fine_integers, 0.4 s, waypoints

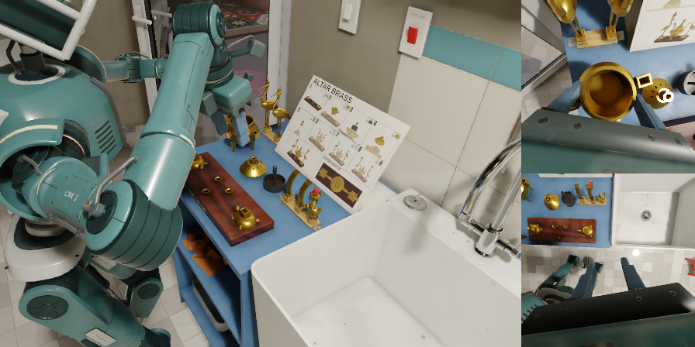R 364 -233 423, 25 14 -96, 50 -87 0, 45. L 542 356 114, 35 -4 -94, -12 -99 0, 91. Base. Camera 216 -840 786, 26 77 -59, 95 -31 2
36357,-23335,42255,-29395,-7811,-4229,4524,54185,35631,11422,30683,-1850,5589,9087,0,0,0

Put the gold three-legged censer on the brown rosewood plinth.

36350,-23322,42262,-29396,-7811,-4230,4524,53335,34214,14842,30682,-1941,5411,8111,-10,-3,2
